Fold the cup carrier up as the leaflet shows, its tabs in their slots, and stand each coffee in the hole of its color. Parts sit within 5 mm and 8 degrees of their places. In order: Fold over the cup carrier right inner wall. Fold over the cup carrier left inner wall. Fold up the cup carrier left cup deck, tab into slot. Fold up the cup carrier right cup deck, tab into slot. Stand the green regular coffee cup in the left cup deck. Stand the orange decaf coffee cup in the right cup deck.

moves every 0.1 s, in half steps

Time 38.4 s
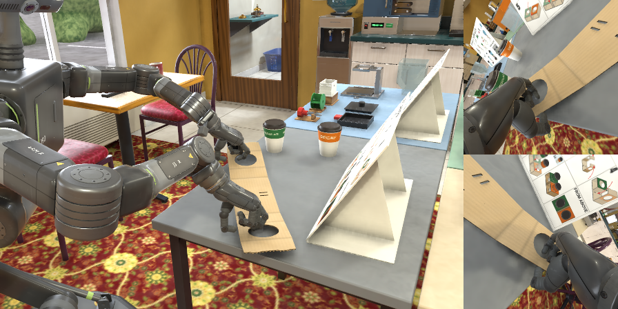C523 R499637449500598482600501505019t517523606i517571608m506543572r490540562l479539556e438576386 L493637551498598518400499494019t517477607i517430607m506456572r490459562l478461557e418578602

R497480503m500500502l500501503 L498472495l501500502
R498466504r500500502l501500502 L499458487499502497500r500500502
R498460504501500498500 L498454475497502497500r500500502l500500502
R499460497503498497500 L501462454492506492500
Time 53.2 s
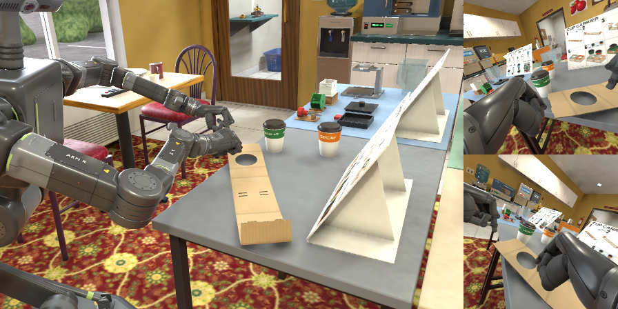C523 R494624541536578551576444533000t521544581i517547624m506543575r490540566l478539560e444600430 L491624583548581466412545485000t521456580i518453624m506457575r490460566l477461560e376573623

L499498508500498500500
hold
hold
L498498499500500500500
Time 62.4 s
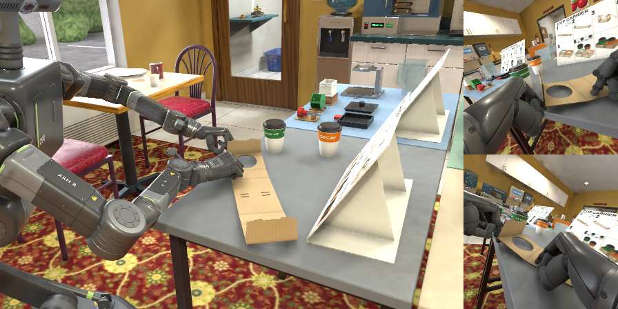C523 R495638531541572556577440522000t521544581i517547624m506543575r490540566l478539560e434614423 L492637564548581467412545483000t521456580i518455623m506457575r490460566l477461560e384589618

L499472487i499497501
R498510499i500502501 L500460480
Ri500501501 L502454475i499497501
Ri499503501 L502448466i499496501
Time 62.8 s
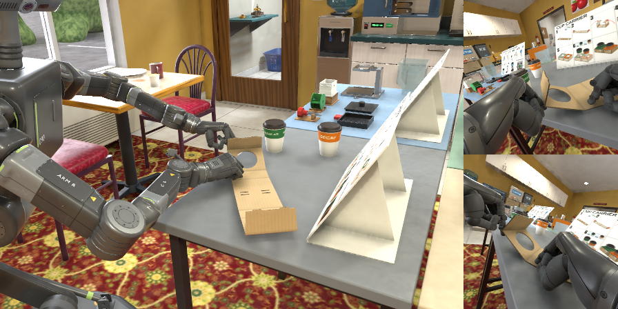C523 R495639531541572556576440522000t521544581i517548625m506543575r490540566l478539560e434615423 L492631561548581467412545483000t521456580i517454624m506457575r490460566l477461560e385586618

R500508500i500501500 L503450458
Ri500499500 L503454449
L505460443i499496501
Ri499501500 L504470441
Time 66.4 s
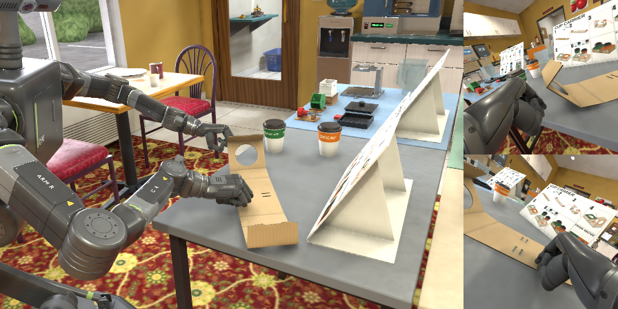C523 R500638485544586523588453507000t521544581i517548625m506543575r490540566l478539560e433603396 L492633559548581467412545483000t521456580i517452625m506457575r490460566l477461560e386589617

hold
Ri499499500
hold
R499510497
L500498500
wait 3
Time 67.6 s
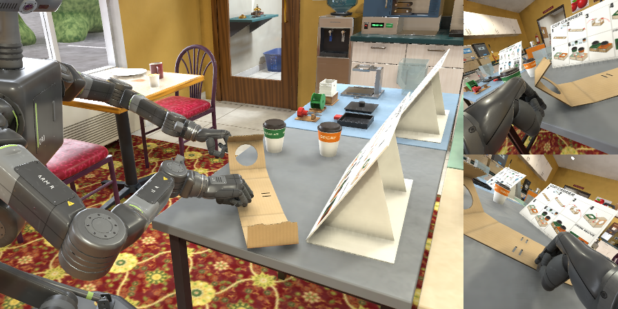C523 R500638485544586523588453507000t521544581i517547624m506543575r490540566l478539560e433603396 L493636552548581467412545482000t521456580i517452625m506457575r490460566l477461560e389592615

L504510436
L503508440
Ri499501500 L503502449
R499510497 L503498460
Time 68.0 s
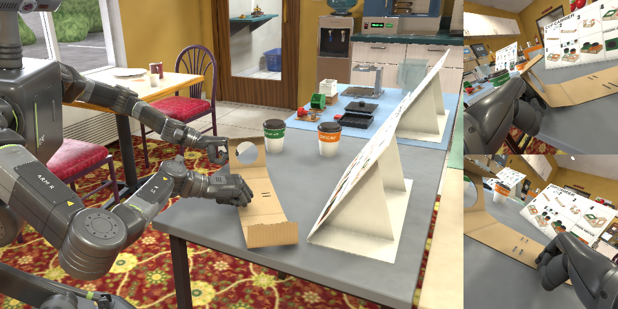C523 R500638485544586524588453507000t521544581i517548625m506543575r490540566l478539560e433603396 L493637541548581467413545482000t521456580i517452625m506457575r490460566l477461560e394598610

L501490472
Ri499502500 L500482480
L500476480
L501474474
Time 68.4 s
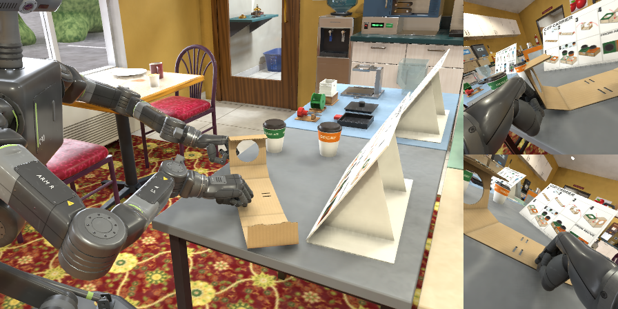C523 R500638485545586523588453507000t521544581i517548624m506543575r490540566l478539560e433603396 L494634538549581468413545482000t521456580i517451625m506457575r490460566l477461560e397598609

L502474470i500501500
Ri499503501 L501476468e524496491
L501478463
Ri499502500 L502482461
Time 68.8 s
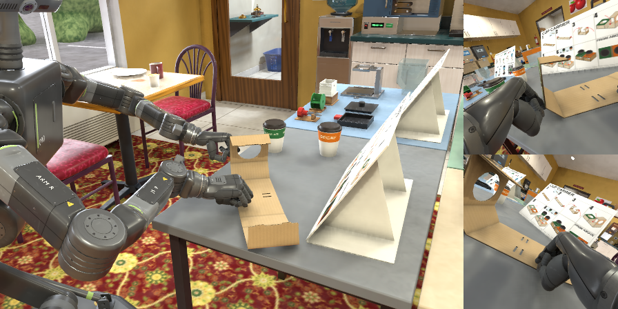C523 R500638484545586523588453507000t521544581i517550625m506543575r490540566l478539560e433603396 L494630533549581467413545482000t521456580i517452625m506457575r490460566l477461560e401598607

Ri500499499 L502486461i500501500
L502492466
Ri499501500 L501496472
L500498480
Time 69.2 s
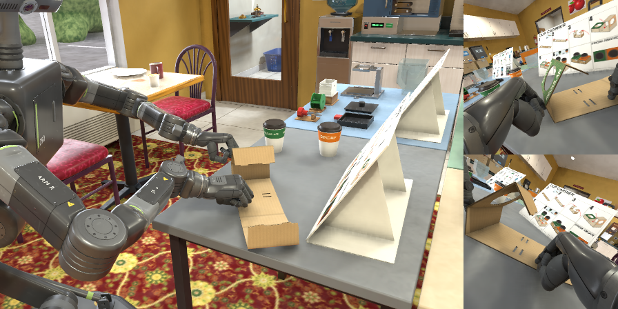C523 R501638484545586523588453507000t521544581i517548624m506543575r490540566l478539560e433603396 L495629528549581467413545482000t521456580i517452625m506457575r490460566l477461560e404600604

Ri499502500 L499498487
Ri499502500 L500498496i500501500
Ri499503500 L497496516
L495490535
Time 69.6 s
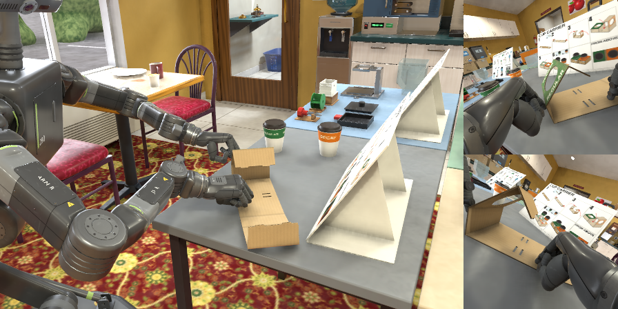C523 R501638484545586523588453507000t521544581i517548625m506543575r490540566l478539560e433603396 L495629527548581467413545482000t521456580i517453624m506457575r490460566l477461560e404600604

Ri499504501 L493466541
L495442531e490456528
Ri499504501 L498436504
Ri499504501 L500452476i500499500
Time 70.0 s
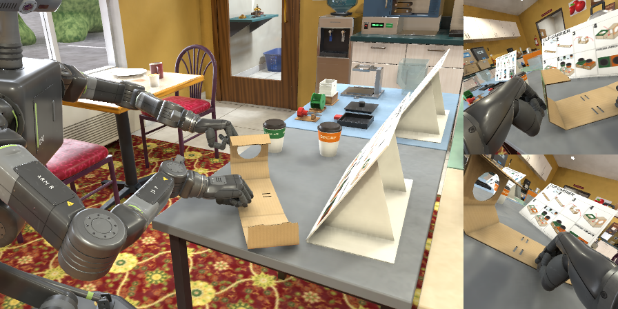C523 R500638484545586523588453507000t521544581i517549625m506543575r490540566l478539560e433603396 L494619532549581467413545482000t521456580i517454624m506457575r490460566l477461560e402593608

L502480451i500498501
Ri499504501 L506498442
L505512445
L503516458
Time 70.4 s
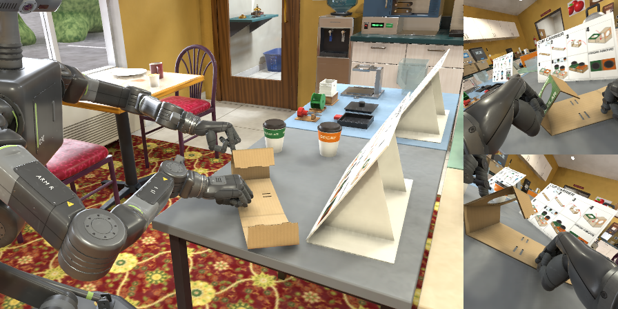C523 R500638484544586523588453507000t521544581i517549625m506543575r490540566l478539560e433603396 L495619522548581467413545482000t521456580i518453624m506457575r490460566l477461560e409596602

L501512474i499498501
hold
Ri499504501
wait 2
Li500501500
hold
L500500500i499500500
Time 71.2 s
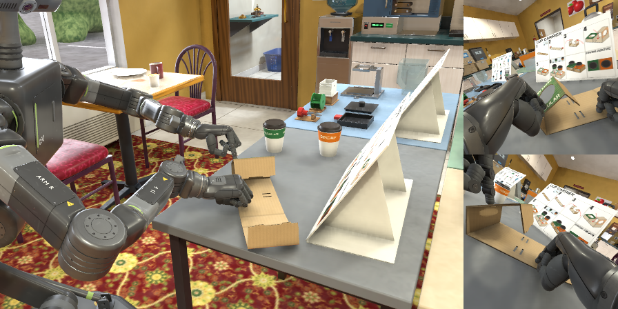C523 R500638484544586523588453507000t521544581i517550625m506543575r490540566l478539560e433603396 L495620520549581467413545482000t521456580i517452624m506457575r490460566l477461560e410599600

Ri499503500 L499502502i500499500
hold
L500500500
Ri499504501
Li499497501
hold
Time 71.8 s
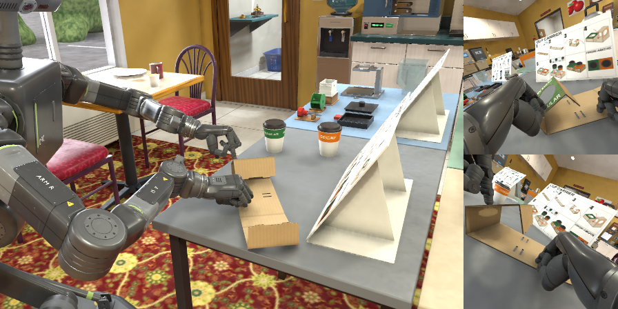C523 R500638484544586523588453507000t521544581i517550625m506543575r490540566l478539560e433603396 L495620520549581467413545482000t521456580i517453624m506457575r490460566l477461560e410599600

L499502497i499497501e504494502
L500506496e505498498
L501510494
Ri499503500 L501512492
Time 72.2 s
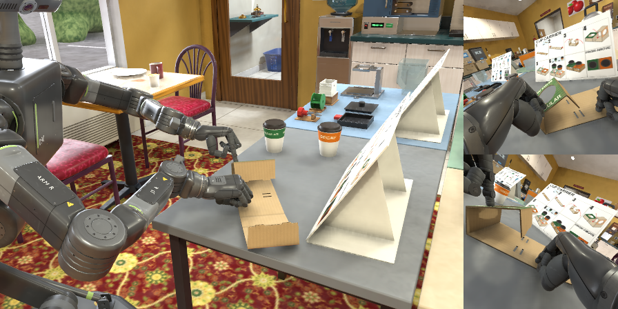C523 R500638484544586523588453507000t521544581i517550625m506543575r490540566l478539560e433603396 L495621520548581467413545482000t521456580i517451625m506457575r490460566l477461560e411598600

L502510490
L502508490i499500500
Ri499504501 L500508489
L500508491i500499500
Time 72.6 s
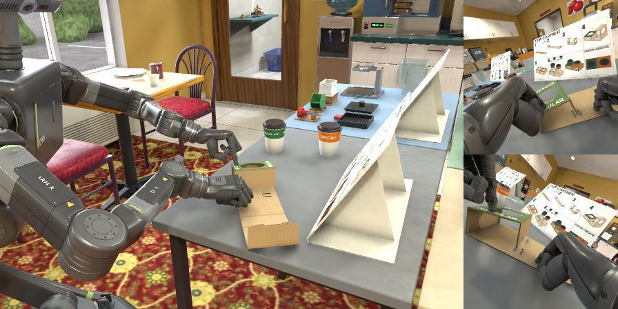C523 R500638484544586523588453507000t521544581i517550625m506543575r490540566l478539560e433603396 L495623518549581467413545482000t521456580i517452625m506457575r490460566l477461560e411600598

hold
Ri499503500 Li499500500
L499500497i499498501
hold
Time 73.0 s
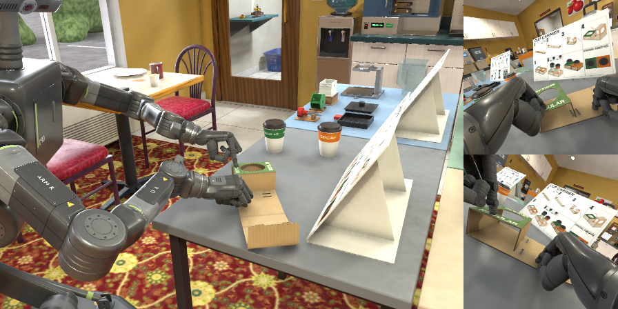C523 R500638484544586523588453507000t521544581i517550625m506543575r490540566l478539560e433603396 L495623517549581467413545482000t521456580i517452625m506457575r490460566l477461560e412601598

hold
Ri499503500
L500500500i500499500
hold
Ri499504500 L501502498
L500504496i499497501
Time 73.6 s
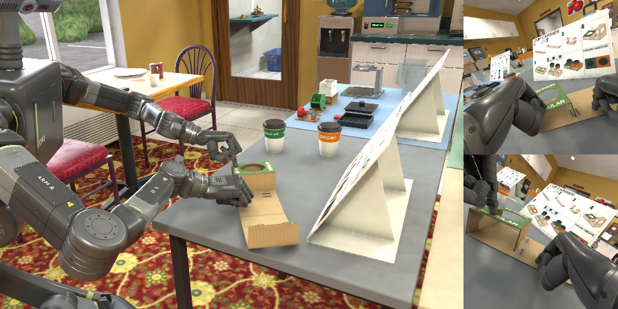C523 R500638484544586523588453507000t521544581i517550625m506543575r490540566l478539560e433603396 L496624517549581467413545482000t521456580i517453624m506457575r490460566l477461560e412601598

L499504493
L498504495
L500504496
Ri499504501 L502504496
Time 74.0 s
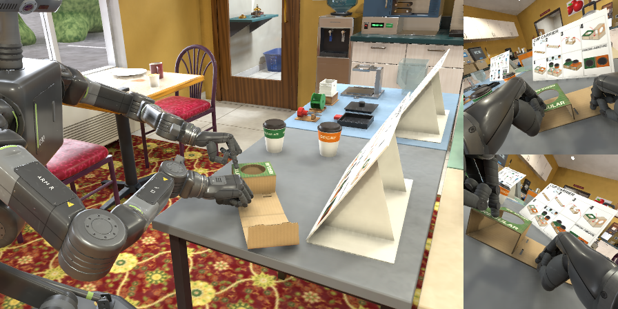C523 R500638484544586523588453507000t521544581i517550625m506543575r490540566l478539560e433603396 L495624516549581467413545482000t521456580i517451625m506457575r490460566l477461560e412601597

L502502496
L502502496i499500500
Ri499505501 Li500500499
L501502498
Li500501499
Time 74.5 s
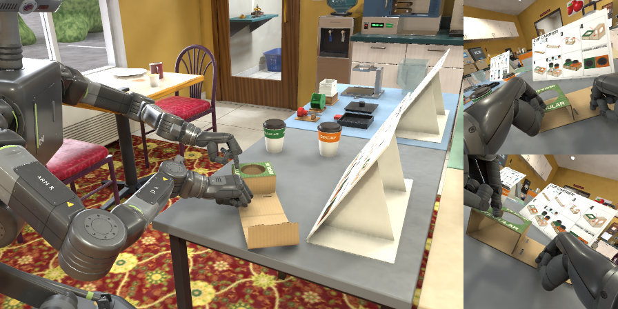C523 R500638484544586523588453507000t521544581i517550625m506543575r490540566l478539560e433603396 L496624516549581467413545482000t521456580i517450625m506457575r490460566l477461560e412602597

Li500502500
R501498498 Li500503500
R502478495501498503500
R502454501506494501500
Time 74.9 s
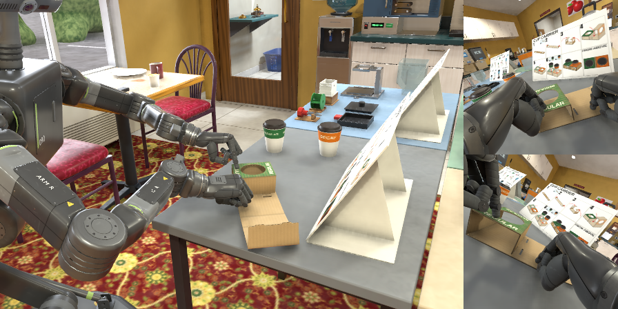C523 R500637484543587523588454508000t521544581i517551625m506543575r490540566l478539560e433603395 L496624516549581467413545482000t521456580i517451625m506457575r490460566l477461560e412602597

R497436512517486497500i500501500e501474478 Li500502499
R490432526526480496500i500498500
R488432536530476496500
R489446550523480497500i500499500 Li500501500
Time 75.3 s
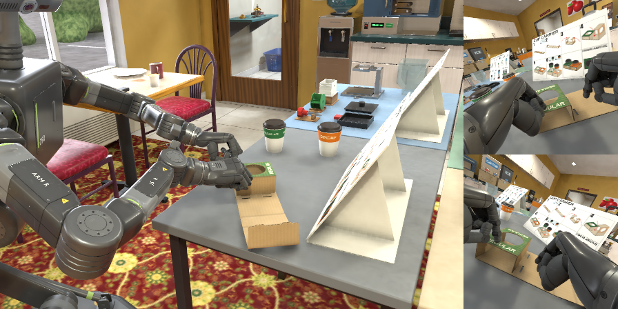C523 R499625489541581541586451511000t521544581i517548625m506543575r490540566l478539560e433599391 L496624516549581467413545482000t521456580i517451625m506457575r490460566l477461560e412601597

R489468565514488498500 Li499500500
R492494562e519514546 Li500501500
R495516541e511516534 Li500503499
R497524516
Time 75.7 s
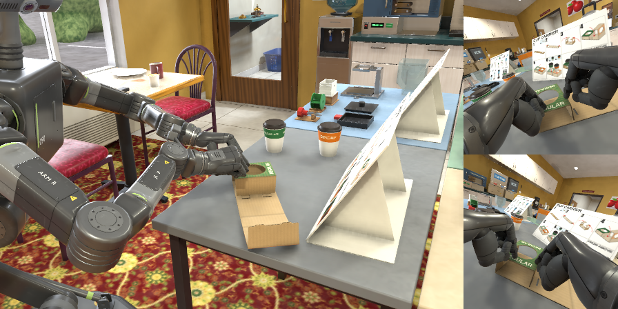C523 R498622500540578548585449512000t521544581i517547624m506543575r490540566l478539560e436601398 L496624516549581467413545482000t521456580i517451625m506457575r490460566l477461560e412602597

R498524504 Li500503499
R498516499
hold
R498506499i500502501
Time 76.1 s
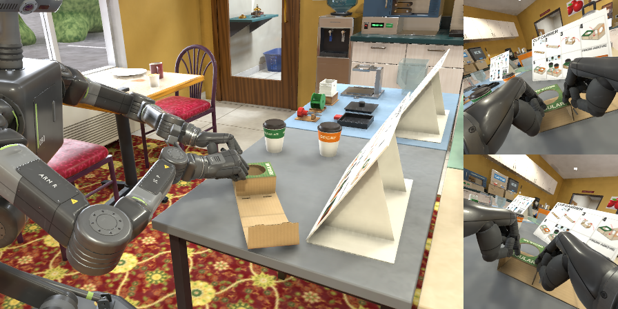C523 R498625501540578548585449512000t521544581i517547624m506543575r490540566l478539560e435603398 L496624516549581467413545482000t521456580i517452625m506457575r490460566l477461560e412602596

R500498500
R499488497 L498500499
R501476494 L498496499i500503499
R501464483 L498492499
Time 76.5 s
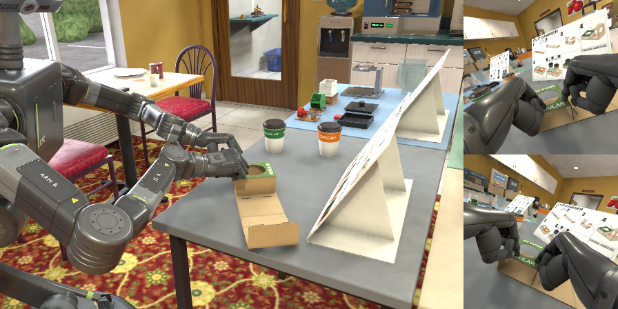C523 R498623500540578548585449512000t521544581i517549625m506543575r490540566l478539560e435602398 L496624516549581467413545482000t521456580i517452625m506457575r490460566l477461560e412602597

R501462472i500499500 L498486499
R500470465e495472467 L498484499i500501500
R500480465 L498486499i500499500
R501490474 L498490499i500498501
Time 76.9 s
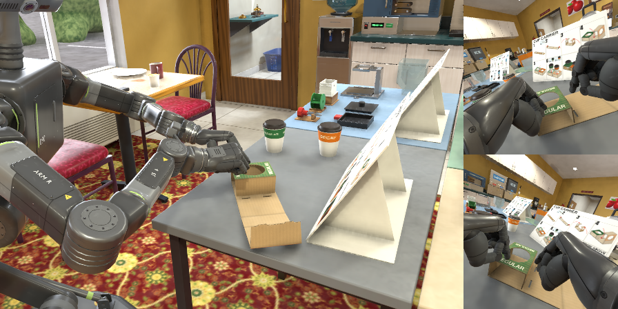C523 R498617495540578548585449512000t521544581i518547624m506543575r490540566l478539560e435597393 L496622516548581467413545482000t521456580i518455624m506457575r490460566l477461560e413601597

R500496485 Li500498501
hold
hold
R497498501
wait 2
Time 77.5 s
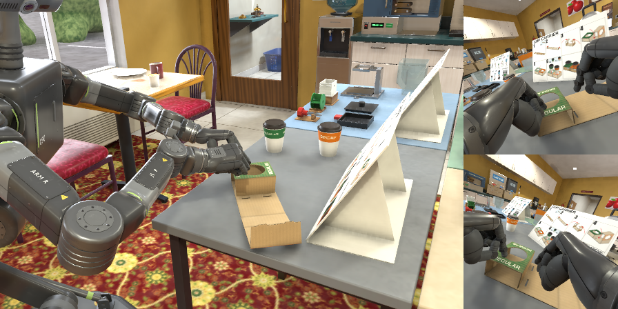C523 R499617493540578548585449512000t521544581i518547624m506543575r490540566l478539560e434596391 L496622516548581467413545482000t521456580i518453624m506457575r490460566l477461560e413600597

R497500501
hold
hold
R499498502
hold
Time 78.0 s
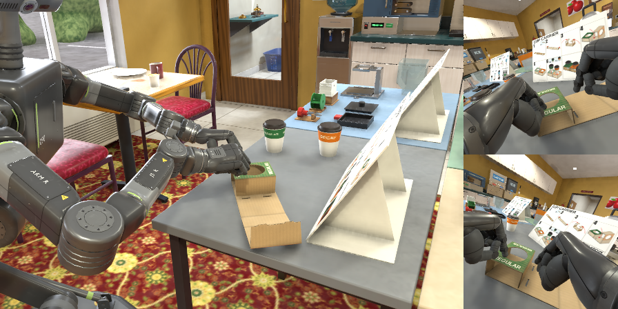C523 R498617493540578548585449512000t521544581i518547624m506543575r490540566l478539560e434597391 L496622516548581467413545482000t521456580i518453624m506457575r490460566l477461560e413600597

hold
R501496478500502500500 L499494488501502498500
R502492455501504503500 L501488472502504496500
R506488424500508504500 L503484453501506494500
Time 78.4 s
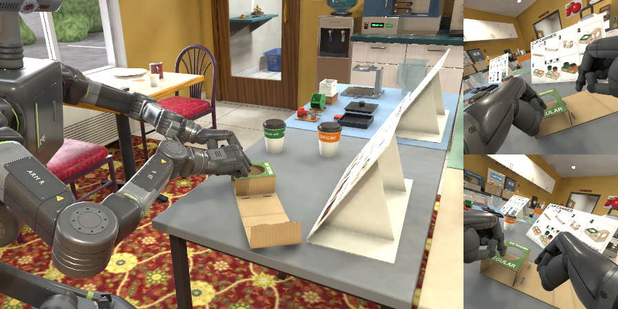C523 R499617489540578547586450511000t521544581i518547624m506543575r490540566l478539560e433596389 L496621513549581467413546483000t521456580i518453624m506457575r490460566l477461560e414601595

R507484405500512504500e469466438 L505482439501508494500e531506464
R511484391499514506500 L508486429501508494500e537506455
R510484389499512506500 L509490421501510494500e538508449
R511486387499510506500 L508500418501512494500e534514443
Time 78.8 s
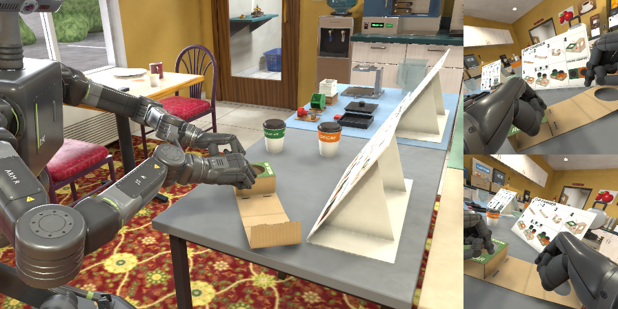C523 R501614467541580544588453503000t521544581i518547624m506543575r490540566l478539560e425589376 L498619498550579464414550489000t521456580i518453624m506457575r490460566l477461560e420602587

R510490389498508504500 L508504418501512494500e528516442
R511498387499506502500 L507514420499512493500e523518443
R511504387 L506522422500514491500
R511510387 L507532426500514491500
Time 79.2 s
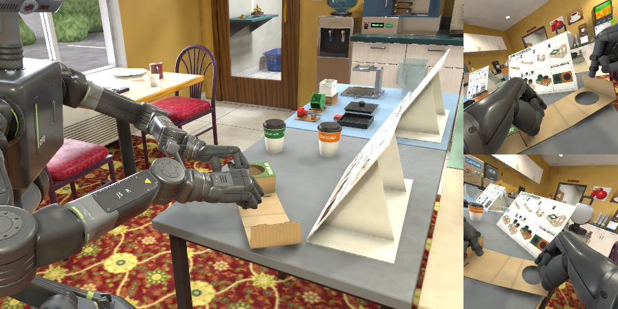C523 R504614444541581542589455500000t521544581i518547624m506543575r490540566l478539560e414582364 L500622482550576460416554497000t521456580i518453624m506457575r490460566l477461560e425606576

R511514391 L507534431500516491500
R509536412 L505534439500514491500e504520456
R505560434 L504530447500512491500e502516461
R502564461 L503522460499510493500e501514468
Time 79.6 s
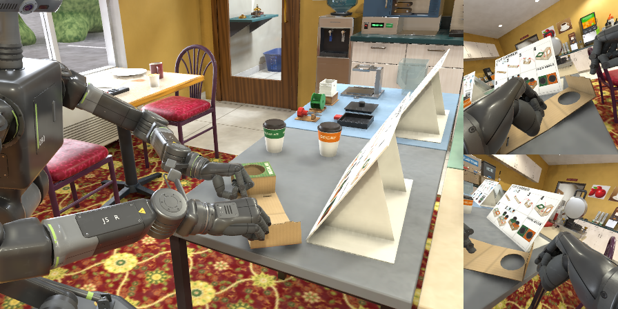C523 R506623428541581542589455501000t521544581i518547624m506543575r490540566l478539560e405579359 L501629469551573455419559505000t521456580i518453624m506457575r490460566l477461560e426610567

R501550478 L501514472e500510476
R501524494 L499506487499504497500e501506487
R498508499
R497498501
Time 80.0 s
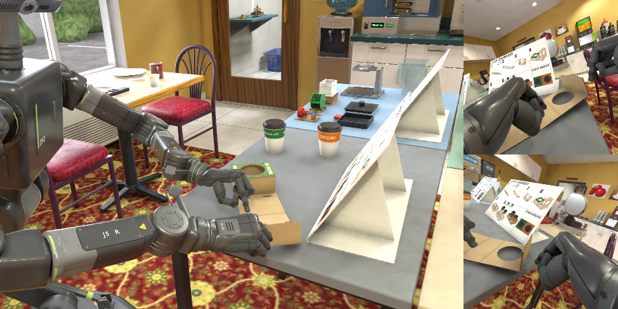C523 R506628426541581542589455500000t521544581i518547624m506543575r490540566l478539560e404582359 L502630467551573454420560507000t521456580i518453624m506457575r490460566l477461560e426611564

hold
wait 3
R501496503 L500498504
hold
hold
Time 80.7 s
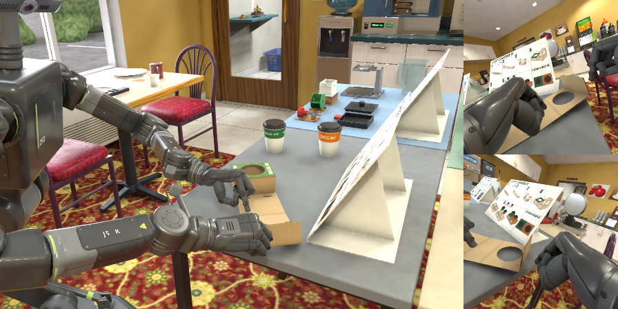C523 R506628426541581542589455500000t521544581i518547624m506543575r490540566l478539560e404582359 L502630467551573454420560506000t521456580i518453624m506457575r490460566l477461560e426611564

hold
R497508507 L497500501
R495522511 L497506501
R495536517 L498510499
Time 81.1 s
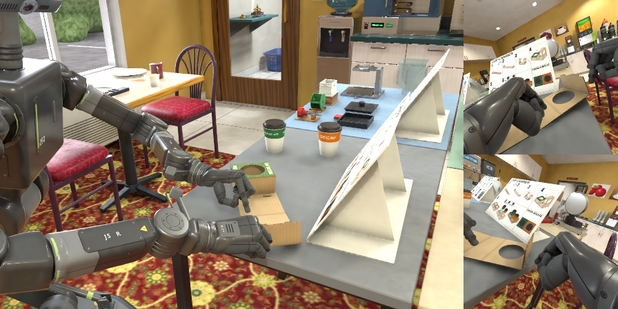C523 R506631427541581542589455501000t521544581i518547624m506543575r490540566l478539560e404584360 L502631467551573454420560506000t521456580i518453624m506457575r490460566l477461560e426612564

R496540518 L500508500
R496536518500502500500 L498506499
R495528515 L498508499
R495514517 L498514499
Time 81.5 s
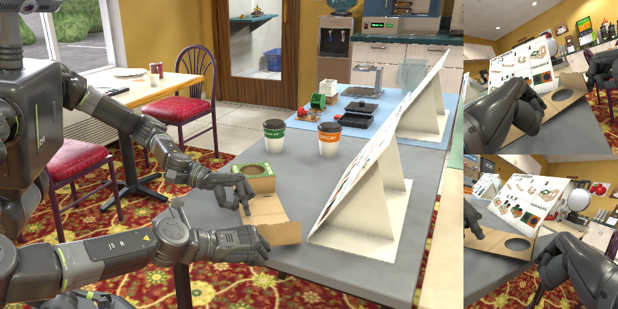C523 R506638430541581542589455500000t521544581i518547624m506543575r490540566l478539560e405590362 L502633467551573454420560506000t521456580i518453624m506457575r490460566l477461560e425613563

R496504518 L498518499
R496500518 L498518499
R497498516 L498516499
R497494512 L498510499
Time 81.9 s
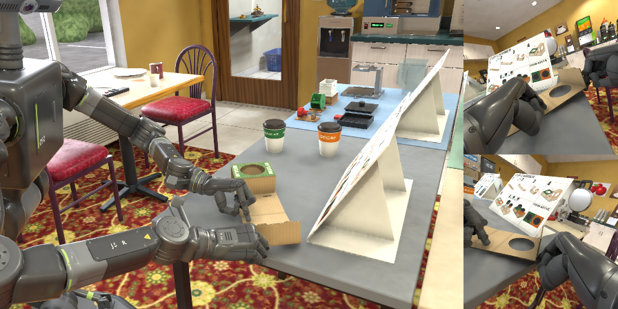C523 R505638433541581542589455500000t521544581i518547624m506543575r490540566l478539560e405592363 L502637466551573454420560506000t521456580i518453624m506457575r490460566l477461560e424615562

R499490508 L498510499
R498488505 L497512501
R499486508 L497516501
R498478510e508484497 Li499500500e499500497
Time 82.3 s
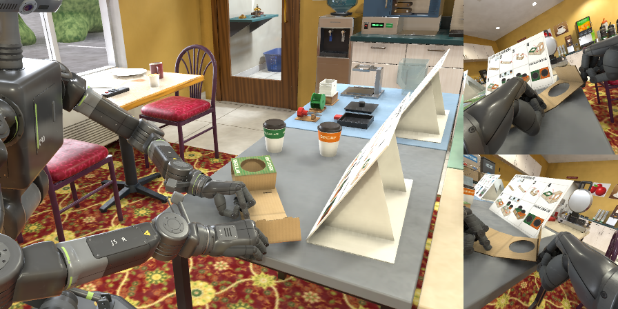C523 R505636434541581542589455499000t521544581i518547624m506543575r490540566l478539560e406592363 L502639466551572453421560506000t521456580i517451625m506457575r490460566l477461560e423616562

R498468514i499502501
R497458521 Li500502499
R497454527
R495450535 Li500503499
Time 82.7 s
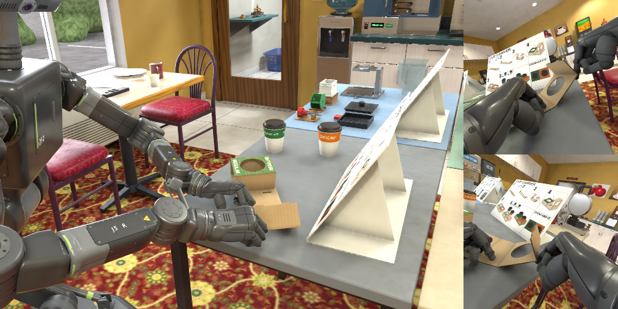C523 R505630437541581542589455499000t521544581i517548625m506543575r490540566l478539560e408588363 L502638466551572453421561506000t521456580i517450625m506457575r490460566l477461560e423616562

R495450541i500499500 Li499500500
R492452551 Li500501500
R493460556 Li500504499
R493468560
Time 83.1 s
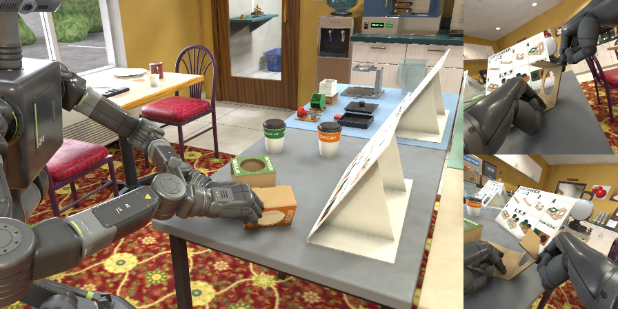C523 R504621446541581542589455500000t521544581i517548624m506543575r490540566l478539560e412587365 L502639466551572453421560506000t521456580i517450625m506457575r490460566l477461560e423616562

R493476560e533506524 Li501505498
R493486556
R494492548i500501500
R495496535 L499510502
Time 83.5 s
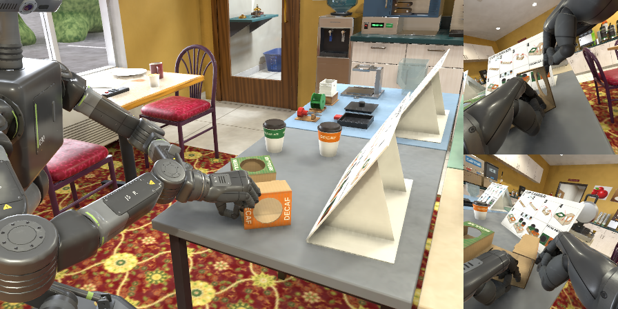C523 R503619456541581542589455500000t521544581i517547624m506543575r490540566l478539560e418589369 L502638466551572453421561506000t521456580i517451625m506457575r490460566l477461560e424616562

R497498521 Li501507498
hold
Ri499503501 Li501506498
R500498485
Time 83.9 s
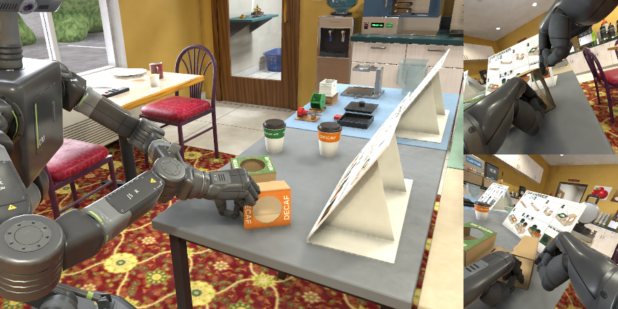C523 R503619458541581542589455500000t521544581i517547624m506543575r490540566l478539560e419590371 L502638466551572453421561506000t521456580i517452625m506457575r490460566l477461560e424616561

R502500466
R505504445i499503501 Li500505498
R505512439
R506520437
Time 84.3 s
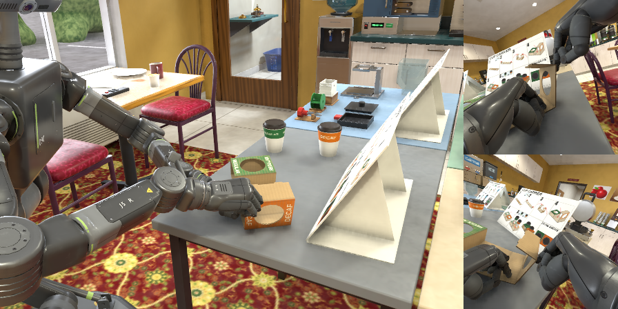C523 R503620449541581542589455500000t521544581i517549625m506543575r490540566l478539560e414588366 L502638466551572453421561506000t521456580i517451625m506457575r490460566l477461560e424616561

R505526443 L498508504i501506498
R504526456i500499500 L499492506
R503522469i500498499 L498470514501498503500
R499526482e493500497 L495446535506492505500
